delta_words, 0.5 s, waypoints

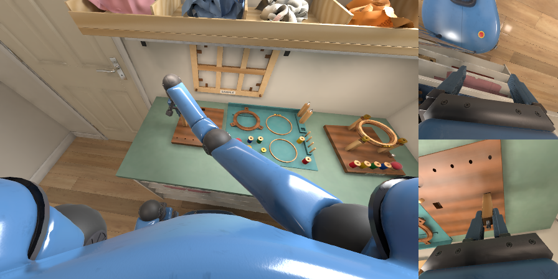R -148 576 548, 3 98 17, -99 0 15, 23. L -212 788 61, 0 100 0, -100 0 0, 94. Base. Camera 1525, 0 84 55, 100 0 0

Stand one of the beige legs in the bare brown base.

R down 12 close 11 L right 0 B500500500
